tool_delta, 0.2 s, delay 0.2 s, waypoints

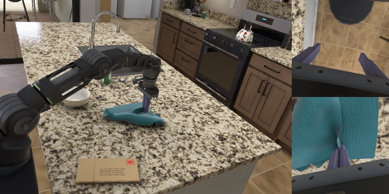R 81 674 1067, 0 100 0, -58 -1 82, 2. L -621 482 841, 0 100 0, -89 0 -46, 110. Camera 697, 6 49 87, 99 -13 0

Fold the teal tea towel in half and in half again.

R503478470499494508503 L500500500500500500500
